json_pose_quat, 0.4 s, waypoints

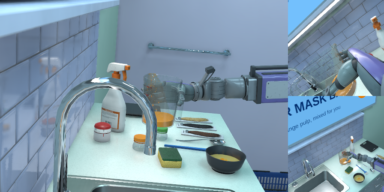R 595 433 1133, 2 98 -20, 99 0 10, 93, tips 15 -14 121, 21 114 114, 3 105 122, -13 103 120, -28 99 100. Camera 158 1519 1436, 40 -88 -25, -90 -44 9
{"arm": {"position": [0.595, 0.433, 1.133], "rotation": [0.418, -0.525, -0.568, -0.476], "gripper": 0.093, "thumb": [0.015, -0.014, 0.121], "index": [0.021, 0.114, 0.114], "middle": [0.003, 0.105, 0.122], "ring": [-0.013, 0.103, 0.120], "little": [-0.028, 0.099, 0.100]}}

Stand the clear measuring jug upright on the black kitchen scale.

{"arm": {"position": [0.640, 0.341, 1.118], "rotation": [0.402, -0.551, -0.550, -0.482], "gripper": 0.092, "thumb": [0.016, 0.019, 0.123], "index": [0.020, 0.093, 0.121], "middle": [0.004, 0.090, 0.124], "ring": [-0.012, 0.099, 0.121]}}
